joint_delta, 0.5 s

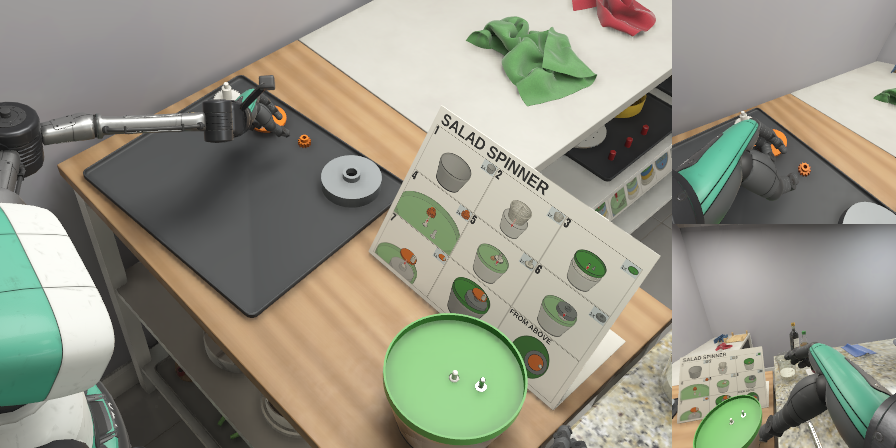R joints 21 62 26 119 -94 65 -136, 481 -305 1242, 38 69 -62, 92 -20 34, 96, tips 15 -12 123, 21 106 124, 4 106 125, -13 107 122, -28 104 102. L joints 62 79 -66 92 32 -57 128, 585 553 963, 64 -6 -77, -13 -99 -3, 20, tips 15 -23 124, 15 -71 126, 6 -44 74, -10 -40 66, -21 -39 60. Torso joints 270. Base. Camera 149 -546 2035, 30 58 -76, 90 -44 1

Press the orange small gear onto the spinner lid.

L488480496483465498540499t500500500i500500500m500500500r500500499l500500500
